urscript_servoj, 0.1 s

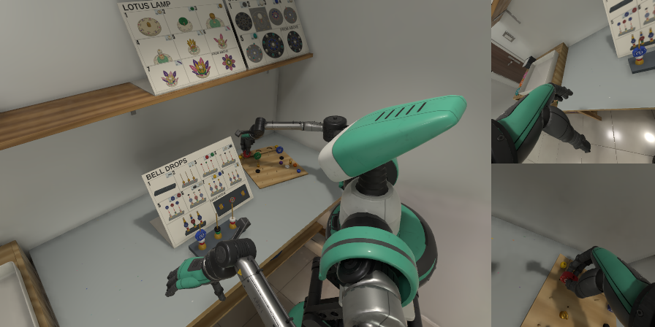R joints 88 73 -86 76 56 -60 61, 579 -569 82, 2 -1 -100, 69 -73 2, 8, tips 15 36 124, 23 60 125, 6 58 125, -10 41 57, -22 42 51. L joints 51 98 -26 136 81 -71 45, 415 299 231, -1 0 -100, -100 0 1, 96, tips 15 12 123, 21 -106 124, 4 -106 125, -13 -107 122, -28 -104 102. Torso joints 222. Base. Camera 180 654 883, 26 -78 -56, -95 -31 0
servoj([1.5320, 1.2704, -1.5092, 1.3283, 0.9767, -1.0480, 1.0675]) # right
rq_move(234) # right
set_thumb([0.015, 0.036, 0.124]) # right
set_index([0.023, 0.060, 0.125]) # right
set_middle([0.006, 0.058, 0.125]) # right
set_ring([-0.010, 0.041, 0.057]) # right
set_little([-0.022, 0.042, 0.051]) # right
servoj([0.8885, 1.7099, -0.4457, 2.3756, 1.4129, -1.2343, 0.7912]) # left
rq_move(0) # left
set_thumb([0.015, 0.012, 0.123]) # left
set_index([0.021, -0.106, 0.124]) # left
set_middle([0.004, -0.106, 0.125]) # left
set_ring([-0.013, -0.107, 0.122]) # left
set_little([-0.028, -0.104, 0.102]) # left
set_torso([0.222])
set_base([0.000, 0.000, 0.0000])

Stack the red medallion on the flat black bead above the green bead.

servoj([1.5420, 1.3967, -1.4900, 1.5813, 0.9474, -1.1311, 1.1412]) # right
rq_move(255) # right
set_thumb([0.015, 0.046, 0.121]) # right
set_index([0.022, 0.055, 0.123]) # right
set_middle([0.006, 0.052, 0.123]) # right
servoj([0.8896, 1.7136, -0.4469, 2.3772, 1.4147, -1.2314, 0.7916]) # left
